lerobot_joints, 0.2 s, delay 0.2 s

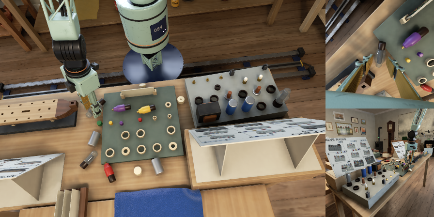R joints 59 37 122 -23 13 -132, 364 -610 40, 1 -19 -98, 100 9 0, 55. Torso joints 11. Base. Camera 963 -644 880, -39 27 -88, 68 73 -8
{"j1.pos": 58.9, "j2.pos": 36.7, "j3.pos": 121.9, "j4.pos": -23.0, "j5.pos": 12.6, "j6.pos": -131.9, "grip.pos": 31, "t1.pos": 11.5, "forward.pos": 0.0, "left.pos": 0.0, "turn_left.pos": 0.0}

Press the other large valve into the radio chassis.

{"j1.pos": 59.0, "j2.pos": 36.8, "j3.pos": 121.9, "j4.pos": -23.4, "j5.pos": 12.4, "j6.pos": -131.5, "grip.pos": 9, "t1.pos": 11.5, "forward.pos": 0.0, "left.pos": 0.0, "turn_left.pos": 0.0}
